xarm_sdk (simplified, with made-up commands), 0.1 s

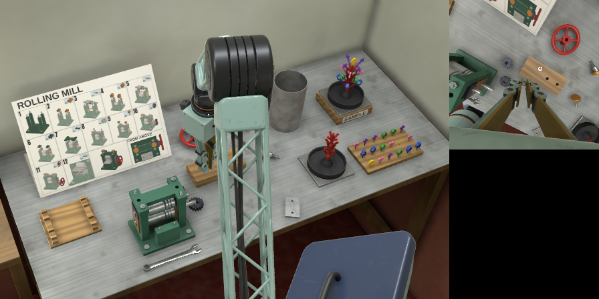R -208 -671 111, -1 -2 -100, -93 -37 1, 12. Base. Camera 411 469 1611, -34 -58 -74, -88 47 4
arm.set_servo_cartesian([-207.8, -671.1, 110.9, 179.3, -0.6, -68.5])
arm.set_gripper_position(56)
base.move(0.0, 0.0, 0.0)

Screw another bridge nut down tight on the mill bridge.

arm.set_servo_cartesian([-184.6, -652.6, 132.9, 179.8, -0.2, -50.0])
arm.set_gripper_position(0)
base.move(0.1, 0.0, 0.0)
